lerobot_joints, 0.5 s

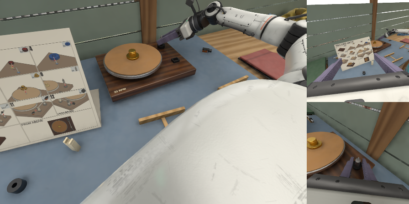R joints 50 83 -53 70 -51 44 -54, 582 -568 82, 77 28 -57, 34 -94 0, 34. L joints 27 56 49 132 -65 98 9, 328 280 348, 65 -67 -35, -71 -70 3, 128. Torso joints 277. Base. Head -45 50. Camera 125 -54 421, 45 -45 -77, -71 -71 0
{"right_j1.pos": 49.9, "right_j2.pos": 82.9, "right_j3.pos": -53.5, "right_j4.pos": 69.9, "right_j5.pos": -51.2, "right_j6.pos": 44.0, "right_j7.pos": -54.2, "right_grip.pos": 26, "left_j1.pos": 26.8, "left_j2.pos": 56.1, "left_j3.pos": 49.0, "left_j4.pos": 131.6, "left_j5.pos": -64.8, "left_j6.pos": 98.0, "left_j7.pos": 8.9, "left_grip.pos": 100, "t1.pos": 276.8, "forward.pos": 0.0, "left.pos": 0.0, "turn_left.pos": 0.0, "pan.pos": -44.9, "tilt.pos": 50.0}

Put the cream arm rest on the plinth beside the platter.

{"right_j1.pos": 52.2, "right_j2.pos": 85.8, "right_j3.pos": -52.1, "right_j4.pos": 73.0, "right_j5.pos": -53.4, "right_j6.pos": 47.0, "right_j7.pos": -50.2, "right_grip.pos": 26, "left_j1.pos": 25.1, "left_j2.pos": 54.6, "left_j3.pos": 42.7, "left_j4.pos": 135.4, "left_j5.pos": -68.6, "left_j6.pos": 94.4, "left_j7.pos": 7.8, "left_grip.pos": 69, "t1.pos": 276.7, "forward.pos": 0.0, "left.pos": 0.0, "turn_left.pos": 0.0, "pan.pos": -44.9, "tilt.pos": 50.0}
